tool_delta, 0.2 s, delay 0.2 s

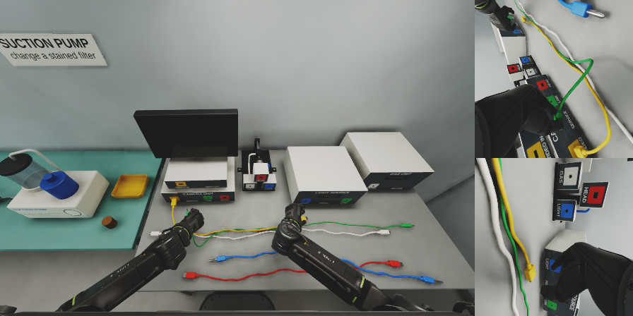R 248 684 284, 75 64 15, -19 0 98, 19, tips 13 17 104, 13 62 106, 5 36 63, -8 34 56, -18 33 50. L -176 655 266, -49 62 61, -86 -23 -45, 1, tips 11 -29 105, 14 -48 107, 5 -38 53, -8 -36 47, -18 -35 43. Base. Head 0 50. Camera 1589, 0 76 65, 100 0 0

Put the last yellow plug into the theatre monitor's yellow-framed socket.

R500500500500500500501t500500500i500499500m500500500r500501500l500500500 L515457492524491530499t505474489i505527487m500500500r499500500l501501501 B500500500
